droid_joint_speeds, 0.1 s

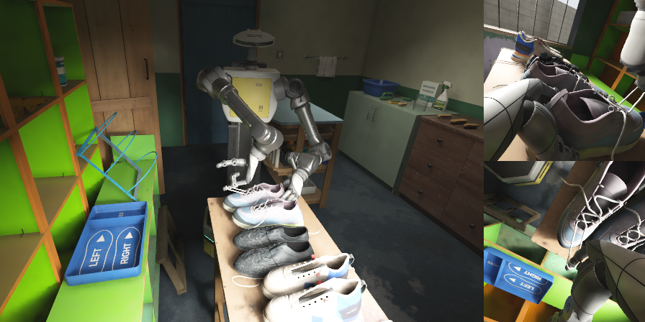R joints 103 15 -123 47 -76 86 133, 689 -132 363, 9 -96 -26, 5 27 -96, 58, tips 10 0 134, 16 101 136, 7 47 80, -11 43 71. L joints 20 28 -30 108 35 -47 64, 647 80 236, 6 -77 -63, -100 -7 -2, 66, tips 11 -7 134, 28 -89 135, 9 -90 135, -10 -93 131. Torso joints 685. Base. Camera 1611 -123 869, -90 6 -43, 4 100 5

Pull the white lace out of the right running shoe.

[-0.04, 0.42, 0.22, 0.40, 0.14, -0.34, 0.15, 0.46, 0.000, 0.000, 0.000, 0.000, 0.000, 0.000, 0.000, 0.000, 0.000, 0.000, 0.000, 0.000, 0.00, 0.00, 0.00, 0.00, 0.00, 0.00, 0.00, 0.51, 0.000, 0.000, 0.000, 0.000, 0.000, 0.000, 0.000, 0.000, 0.000, 0.000, 0.000, 0.000, 0.000, 0.000, 0.000, 0.00]
